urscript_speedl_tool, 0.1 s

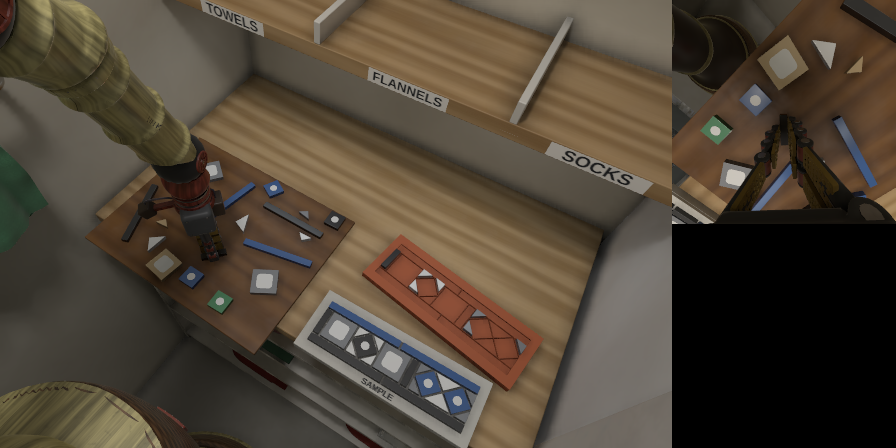R -225 813 479, 0 100 -1, -29 0 96, 12. Base. Camera 845, 3 83 56, 100 -3 0

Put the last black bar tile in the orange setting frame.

speedl(in_tool([-0.003, -0.004, 0.000, 0.00, 0.00, 0.00]), a=5)
rq_move(238)
set_base([0.000, 0.000, 0.00])
